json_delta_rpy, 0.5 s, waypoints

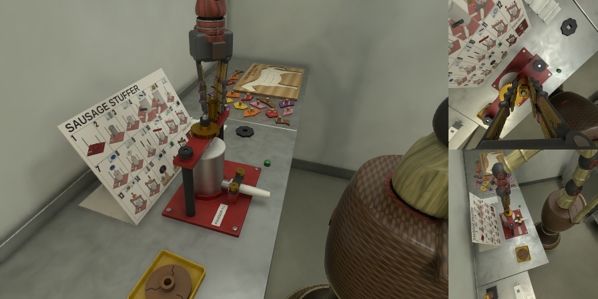R 562 110 256, -1 0 -100, -50 -87 0, 26. Camera 185 618 560, 45 -68 -58, -83 -56 2

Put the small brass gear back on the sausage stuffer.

{"arm": {"position": {"x": -0.9, "y": 0.0, "z": -9.3}, "rotation": {"roll": 0.0, "pitch": -0.1, "yaw": 0.0}, "grip": 0.50}}
